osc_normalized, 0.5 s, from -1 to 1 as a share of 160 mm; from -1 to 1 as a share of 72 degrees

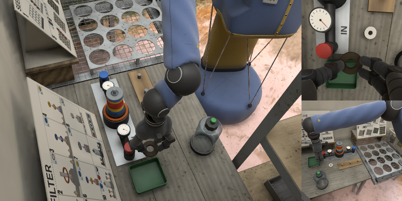R 833 -648 100, -1 1 -100, -27 96 1, 32, tips 0 -28 176, 15 26 177, -15 26 177. Base. Camera 1248 -737 981, -56 9 -82, 7 100 7

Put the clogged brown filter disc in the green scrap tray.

[0.381, -0.055, -0.141, 0.000, 0.000, 0.000, 0.77, 0.000, 0.000, 0.000, 0.000, 0.000, 0.000, 0.000, 0.000, 0.000, 0.000, 0.000, 0.000]
